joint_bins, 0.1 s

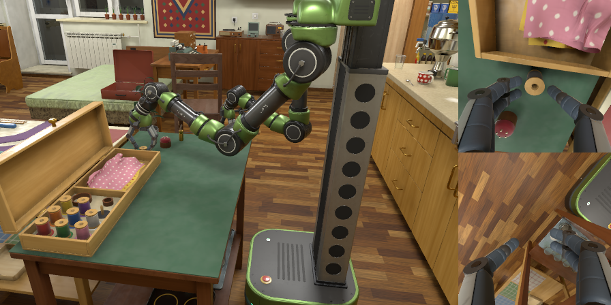R joints 26 -10 125 -14 -77 -159, 399 -406 708, 0 0 -100, -67 74 -1, 50, tips 0 -34 146, 12 32 147, -12 33 147. L joints -18 33 85 -14 -81 -161, 679 49 810, 0 0 -100, 100 5 0, 40, tips 0 29 145, 12 -28 147, -12 -28 146. Torso joints 458. Base. Camera 172 1264 1371, 12 -90 -42, -99 -14 1

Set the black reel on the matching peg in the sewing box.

128 128 128 128 128 128 101 128 128 128 128 128 128 128 128 128 128 128 128 128 128 128 82 128 128 128 128 128 128 128 128 128 128 128 128 128
